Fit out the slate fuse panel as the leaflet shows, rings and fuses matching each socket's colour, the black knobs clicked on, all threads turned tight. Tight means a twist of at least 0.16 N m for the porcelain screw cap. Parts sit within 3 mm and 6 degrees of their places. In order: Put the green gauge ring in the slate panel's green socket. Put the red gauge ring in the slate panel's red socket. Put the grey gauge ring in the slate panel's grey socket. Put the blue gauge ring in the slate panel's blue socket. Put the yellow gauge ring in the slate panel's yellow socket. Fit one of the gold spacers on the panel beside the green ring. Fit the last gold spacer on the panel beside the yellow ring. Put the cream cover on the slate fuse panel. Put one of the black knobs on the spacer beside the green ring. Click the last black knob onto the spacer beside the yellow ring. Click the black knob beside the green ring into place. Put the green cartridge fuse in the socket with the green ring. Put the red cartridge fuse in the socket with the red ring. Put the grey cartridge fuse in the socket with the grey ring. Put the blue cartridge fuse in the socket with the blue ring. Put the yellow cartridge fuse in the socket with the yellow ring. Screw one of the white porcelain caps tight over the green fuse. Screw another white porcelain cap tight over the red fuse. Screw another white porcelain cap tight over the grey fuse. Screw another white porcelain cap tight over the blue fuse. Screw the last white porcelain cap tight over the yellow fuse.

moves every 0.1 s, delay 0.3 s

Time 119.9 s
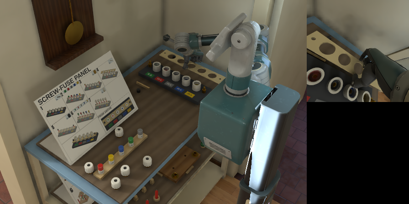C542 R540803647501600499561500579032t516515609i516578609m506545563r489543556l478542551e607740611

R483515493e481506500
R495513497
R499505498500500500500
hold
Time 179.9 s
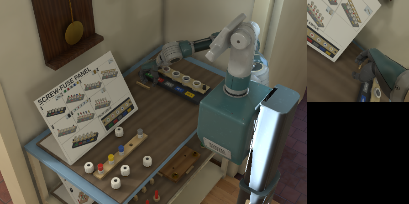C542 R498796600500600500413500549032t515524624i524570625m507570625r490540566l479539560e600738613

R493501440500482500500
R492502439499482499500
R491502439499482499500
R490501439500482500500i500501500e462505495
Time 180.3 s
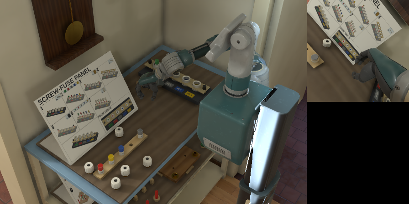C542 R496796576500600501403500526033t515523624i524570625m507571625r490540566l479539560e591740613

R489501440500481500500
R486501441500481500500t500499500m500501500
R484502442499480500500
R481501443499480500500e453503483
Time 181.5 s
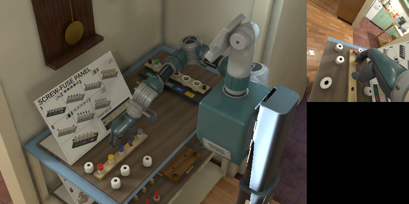C542 R472799512501600500415501447035t515522624i524571625m507572625r490540566l479539560e539744593

R465517486499487500500e478509472
R479516493499493501500e489510483
R491509498
R498502500500499501500
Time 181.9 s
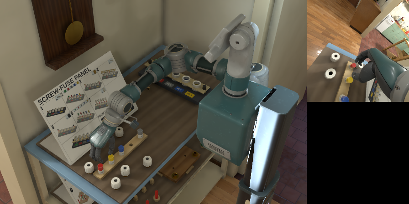C542 R453804502501600500432501427035t515522624i524571625m507572625r490540566l479539560e527744580

hold
R501500499
hold
hold
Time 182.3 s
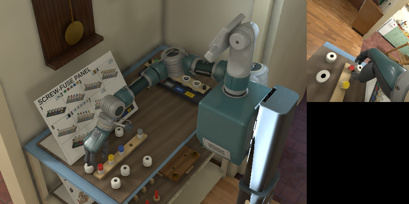C542 R452805502500600500433500426035t515522624i524571625m507572625r490540566l479539560e525746578

hold
hold
hold
R501500500
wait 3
R502507497
R503514496
R503519496
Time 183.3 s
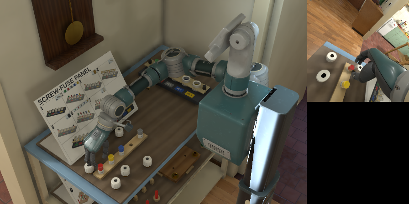C542 R452805502500600500433500426035t515522624i524571625m507572625r490540566l479539560e526746579

R501518498
R501511499
R501504499
hold
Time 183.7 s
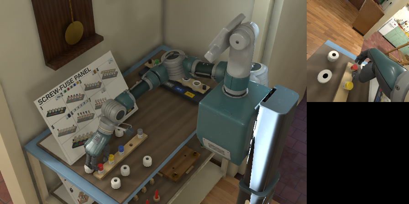C542 R453813501500600500433500426035t515522624i524571625m507572625r490540566l479539560e526750577

hold
R500500499t500505500i500495500m500495500
hold
Rt500505500i500495500m500495500
Rt500504500i500494500m500495500
Rt500504500i500495500m500495500
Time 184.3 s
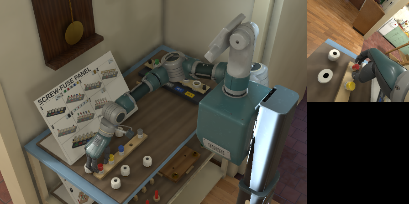C542 R453813501500600500433500426029t515525624i524569626m507569625r490540566l479539560e526751577

Rt500504500i500494500m500495500
Rt500504500i500494500m500495500
Rt500499500i500499500m500494500
Rt500504499i499497499m500498499
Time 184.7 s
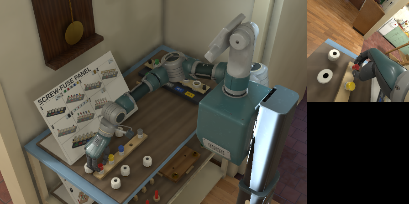C542 R453813501500600500433500426018t515530624i524562626m507562626r490540566l479539560e526751577

Rt501512497i498494498m499497498r500500498l500500498
Rt501515496i499493498m499496498r500500497l500500497
Rm500495498l501500497
Ri499492497m500494497r500500497l501501497
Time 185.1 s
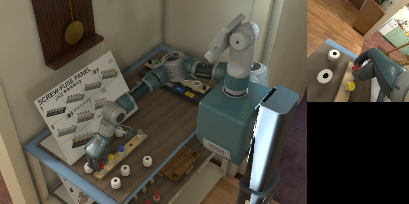C542 R453813501500600500433500426015t515530625i524560626m506560626r490540565l479539559e526751577

Rr500500497
Rr500500497l500500498
Rt502513496i498493498m500495498r500500497l500500498
hold
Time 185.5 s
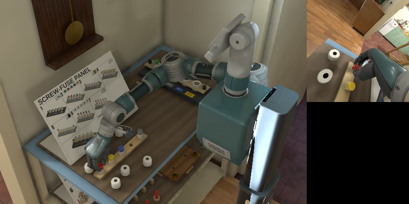C542 R453813501500600500433500426014t515531624i525560626m506560625r490540562l479540556e526751577

R501498499r500501497l500501498
R501489499
R501479499
R501467501r499501499l500501499
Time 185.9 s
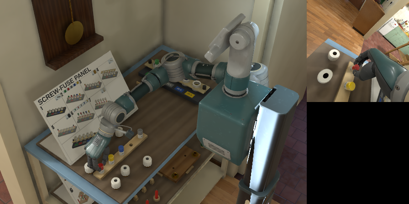C542 R453813501500600500433500426014t515531624i524560626m506560625r491540558l479540553e526751577

R504463505e501479509
R510465521e512479521
R518474538r500502499e524483532
R523483550t502514496i498491497m499494497
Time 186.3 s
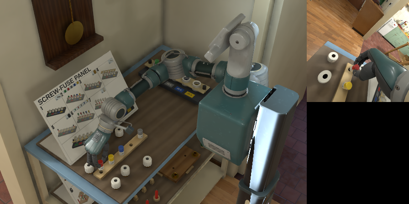C542 R453804501500600500433500426014t515531624i524560626m506560625r490542557l479541551e526745580

R525490553t502515495m499493497
R525494553t502517495i498490497
R525497552t502518495i498489497m500492497
R524497552e542499526
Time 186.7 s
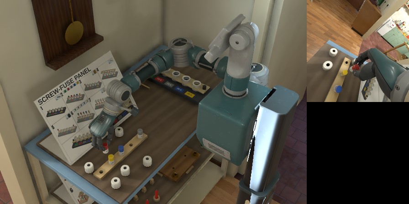C542 R460794517500600500433500426014t515531624i524560626m506560625r490543556l478541551e538740593

R524498552i498489496e542497523
R524497552e542497520
R524497552e541499517
R524497552e540500514
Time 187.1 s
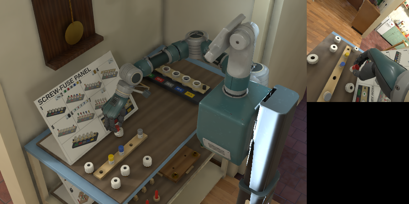C542 R470793539500600500433500426014t515532625i524560626m506560625r490543556l478541551e555740604

R524497553e538500511
R524497552e538500509
R524497552e536499507
R524497552e532499505
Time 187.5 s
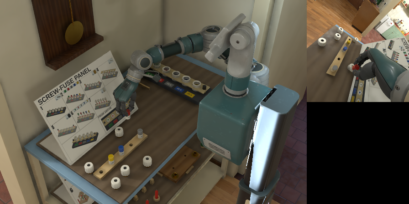C542 R480792563500600500433500426014t515531625i524560626m506559625r490543556l478541551e572739610

R524497553e528499503
R524497552e526499502
R524497552e524499501
R524497552e518497501
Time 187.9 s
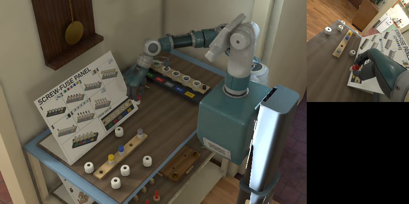C542 R490791585500600500433500426014t515531625i524560626m506559625r490543556l478541551e585739613

R524496553
R524496552
R524496552
R524497552
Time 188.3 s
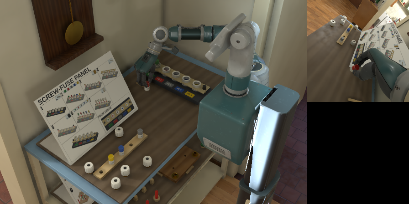C542 R499790607500600500433500426014t515531625i524560626m506559625r490543556l478541551e594738613

R524497552500500500500
R523499552e493496500
R523501551501500500500
R522507549
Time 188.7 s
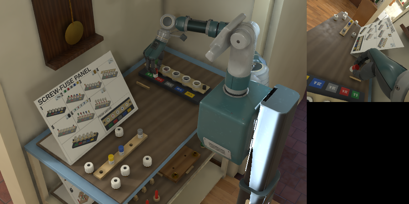C542 R509789629500600500433500426014t515531625i524560626m506559625r490543556l478541551e596738613

R520513542501500500500
R513519527
R506520511
R501514500
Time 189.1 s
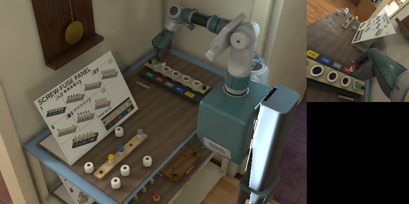C542 R517791647500600500433500426014t515531625i524560626m506559625r490543556l478541551e590738613

R500506498
R500500498
hold
hold
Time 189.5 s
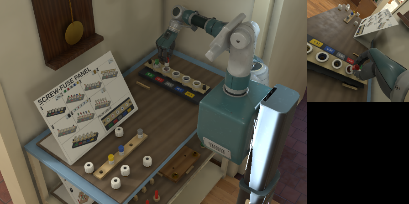C542 R519797652500600500433500426014t515531625i524560626m506559625r490543556l478541551e587740613

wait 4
R500498497
hold
Rt501518494m500493497
hold
hold
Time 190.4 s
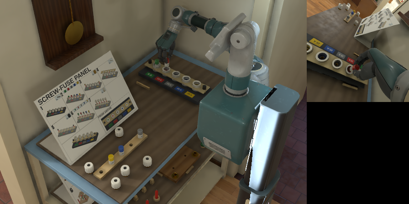C542 R519797652500600500433500426014t515531625i524560626m506559625r490543556l478541551e587740613

R499505497t501513496i499493498m500495498
R498512496
R498516496
R500515497
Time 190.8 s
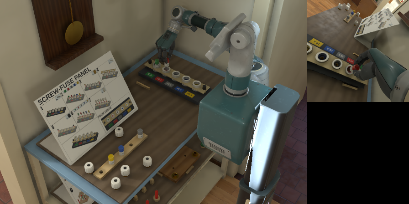C542 R519798652500600500433500426014t514531625i524560626m506560625r490543556l478541551e587741613

R500513497
R501511498
R500506498
hold
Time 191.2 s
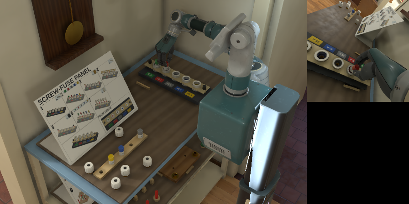C542 R518804652500600500433500426014t514531624i524560626m506560626r490543556l478541551e586743612

hold
R501499498
hold
Rt501507498i499496499m500497499
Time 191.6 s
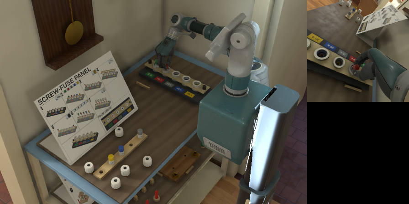C542 R518806651500600500433500426014t514531624i524560626m506560626r490543556l478541551e585744612

Rt500499500i500499500m500499500
Ri500501500m500501500
Rt500499500i500502500m500502500
Rt500499500i500503500m500503500
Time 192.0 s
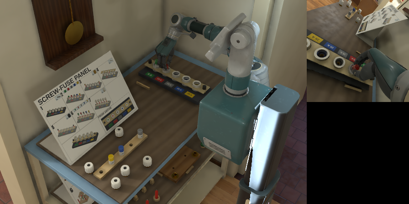C542 R518806651500600500433500426016t514529625i524561626m506560626r490543556l478541551e585744612

Rt500498500i500503500m500503500
Rt501494500i500508500m500507500r500498504l500500502
Rt501496500i499506500r500499503l500499503
Ri499503499r500498507l501498506
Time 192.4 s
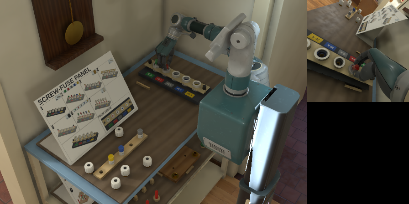C542 R518806652500600500433500426020t514528625i524564626m506563626r490543556l478541551e585744612

Rm500501499r500499504
Rr500500504l500500503
Rr500500502l500500502
Rr500500502
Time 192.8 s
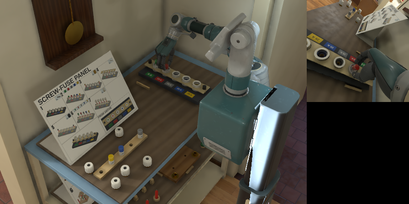C542 R518806651500600500433500426030t515524625i523569625m506569625r490541563l479540557e585744612

hold
Rr500499501l500500501
Rr500499501
hold
R500498498
R500489498
R500480495e503490503
R497474484500497500500
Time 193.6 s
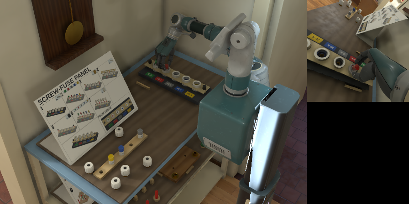C542 R518806652500600500433500426030t515524625i523569625m506569625r490540566l478539559e585744612

R493476470500493500500i500501500
R487483455500489500500
R484491447500487500500t500499500m500501500
R483497442500486500500e504500500
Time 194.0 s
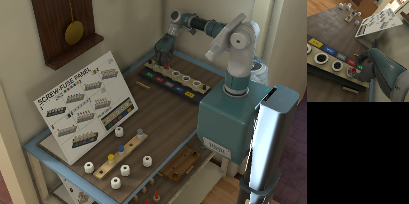C542 R517798646500600500436500423030t515524625i523569625m506569625r490540566l478539559e590740613

R484500442500486500500i500501500e500500500
R484501441499485500500e493502500
R484502442499485500500m500501500e490506499
R483502442499486500500e486505499
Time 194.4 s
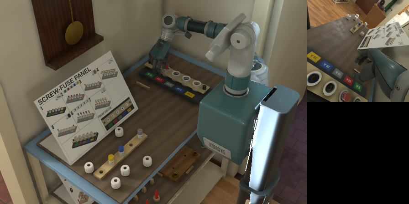C542 R511795625500600501452501413032t515524625i523570625m507570625r490540566l478539559e593740613

R483503442500486500500t500499500i500501500e481504499
R483503442500486500500
R483502442500485500500m500501500
R484501442499486500500
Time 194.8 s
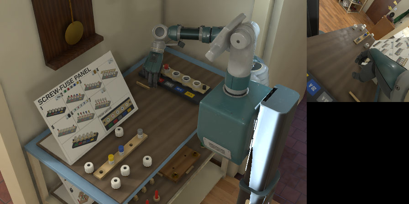C542 R504796602500600501470501405033t515523625i523571625m507571625r490540566l478539559e588741613

R484502441499486500500t501499500e469505494
R484504442500486500500e466506492
R483504442500485500500e463505490
R483508443500486500500e461508487
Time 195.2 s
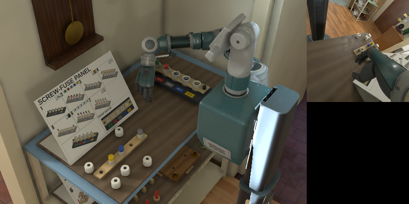C542 R498798579500600500490500401034t515523625i523571625m507572625r490540566l478539559e577744611

R484510445500487500500e463509485
R488515457500490500500e469511485
R492518470499493500500
R496513486499496501500
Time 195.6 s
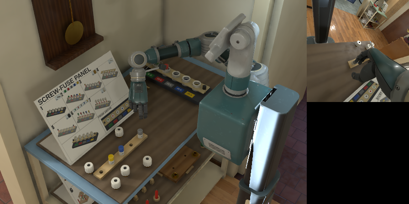C542 R490801554500600501512501401035t515522625i523571625m507572625r490540566l478539559e561746606

R499505495
hold
hold
hold
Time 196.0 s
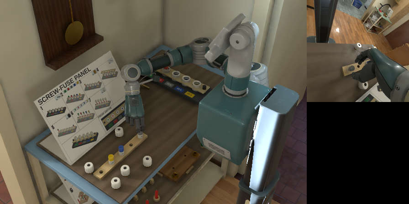C542 R489805548500600500517500401035t515522625i523571625m507572625r490540566l478539559e556750603

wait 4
R500500499
hold
hold
hold
R502508498
R503515498
R503519499
R502517499
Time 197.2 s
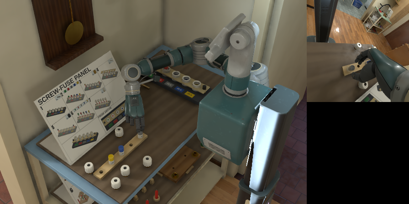C542 R489807548500600500516500401035t515522625i523571625m507572625r490540566l478539559e556750603

R501511498
R500504498
hold
hold
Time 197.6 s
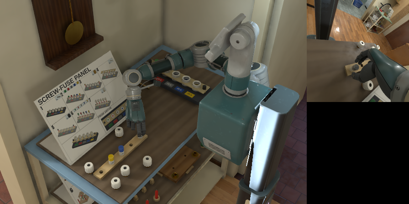C542 R490813548500600500516500401035t515522625i523571625m507572625r490540566l478539559e557754602

Rt500504500i500498500m500498500
Rt500506500i500495500m500495500
hold
Rt500505500i500495500m500495500
Rt500505500i500495500m500495500
Ri500495500m500495500
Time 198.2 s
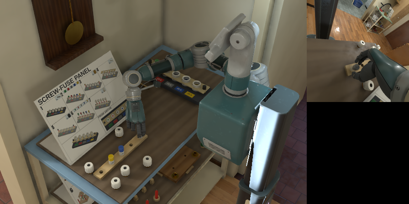C542 R489813548500600500516500401026t515527625i523567625m507568625r490540566l478539559e557754602

Rt500505500i500495500m500495500
Rt500501500i500499500m499500500
Rt500508498i500497499m500498499l501500499
Rt501514495i499494498m500495497r500500497l501500497
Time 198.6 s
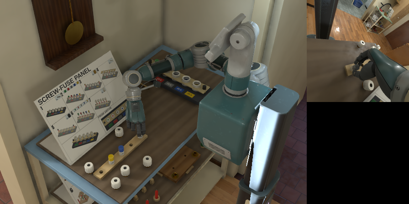C542 R489813548500600500516500401017t515531625i524562626m507563625r490540566l478539559e557754602

Rt501517494i499492497m500492497
Rr500500497l500500497
Rt501516495i498491497m499491497r500500497l500500498
Rl500500498
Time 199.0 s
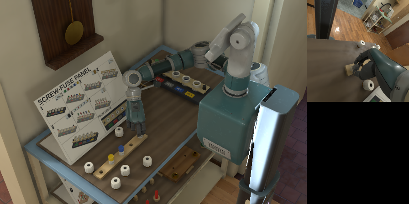C542 R489813548500600500516500401014t515533624i524562625m506563625r490540563l479540557e557754602

Rt502516495r500500497l501501498
hold
R500494499r500501497l500501498
R500484499
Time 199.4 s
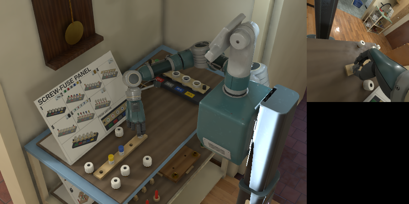C542 R489813548500600500516500401014t515533624i523562625m506562625r490540560l479540554e557754602

R503476506501502500500e505486507
R509473517501505500500r499501499l500501498e515483512
R515475531500508500500e529484516
R520478543500510500500e537488516
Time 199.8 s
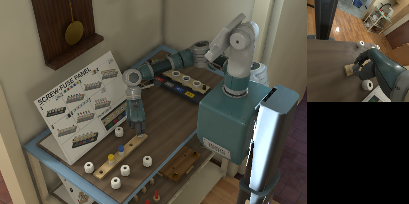C542 R489809548500600500516500401014t515533624i523562625m506562625r490541558l479541552e557751603

R523483550500512500500t501516495r500501499e542489515
R524488553500513499500e545489513
R524490553500514499500
R524491553500514500500
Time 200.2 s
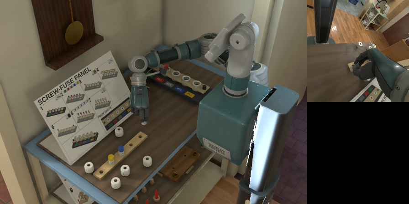C542 R497799565499600500502500400014t515533624i523562625m506562625r490542556l478542551e571745609

R524492553500513500500
R525492553500513500500
R524491553501513499500e531491501
R524491553501514500500e525490501
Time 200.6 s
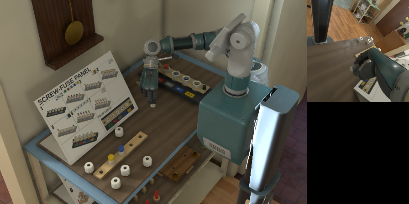C542 R505796585499600500485500401014t515533624i523562625m506562625r490542556l478542551e588742612

R524491552500513500500e522491500
R525491552500513500500
R524491553501513500500
R524493554501514500500
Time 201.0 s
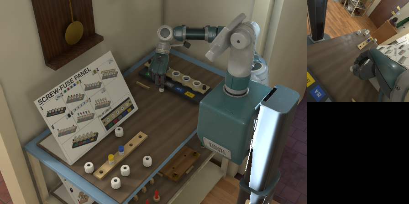C542 R515793607500600500467500406014t515533624i523562625m506561625r490542556l478542551e600739613

R523498552500513499500
R523504549500512499500
R517511538501510500500e498500500
R510519521
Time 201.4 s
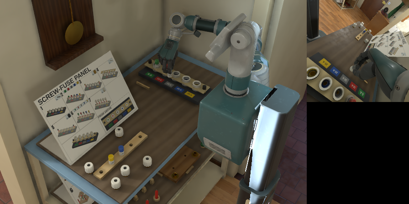C542 R526790632500600499448499414014t515533624i523562625m506561625r490542556l478542551e604738612

R503517507501502500500
R500510499
hold
hold
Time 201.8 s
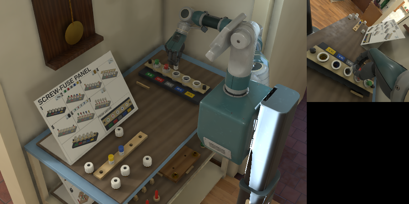C542 R530797643500600500441500420014t515533624i523562625m506561625r490542556l478542551e604739612

hold
hold
hold
hold
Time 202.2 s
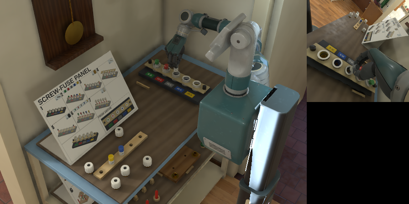C542 R530797643500600500441500420014t515533624i523562625m506561625r490542556l478542551e604739612

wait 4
R501506498
R501512498
R501516499t500516494i499491497r500501500
R501515499
R500513499
R500511498
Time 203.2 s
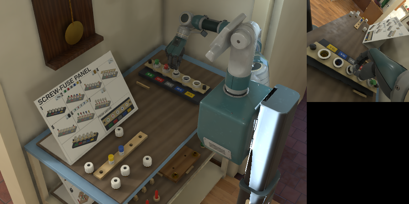C542 R531802643500600500441500420014t515533624i524562625m506562625r490543556l478542551e603740612

R500506498
hold
hold
hold
